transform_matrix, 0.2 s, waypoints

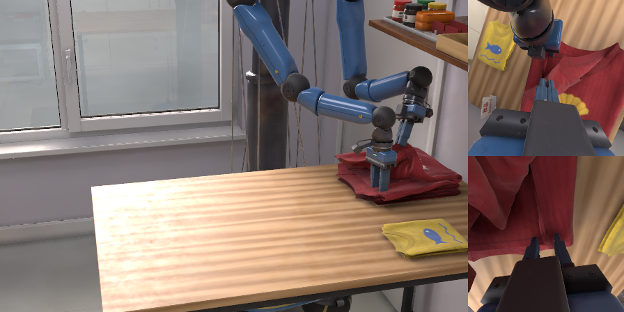R 562 58 58, 8 -1 -100, 100 4 8, 31. L 514 164 173, 28 -45 -85, -95 -2 -31, 4. Base. Camera 2070 -1130 944, -84 38 -39, 41 91 1
right matrix: -0.041 0.996 0.078 0.562 0.999 0.041 -0.010 0.058 -0.013 0.078 -0.997 0.058; gripper: 0.031
left matrix: -0.125 -0.951 0.282 0.514 -0.892 -0.017 -0.451 0.164 0.434 -0.308 -0.847 0.173; gripper: 0.004
base: 0.000 0.000 0.000

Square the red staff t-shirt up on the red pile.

right matrix: -0.039 0.996 0.079 0.562 0.999 0.040 -0.010 0.058 -0.013 0.078 -0.997 0.055
left matrix: -0.125 -0.951 0.284 0.514 -0.892 -0.017 -0.451 0.164 0.433 -0.310 -0.846 0.174; gripper: 0.000
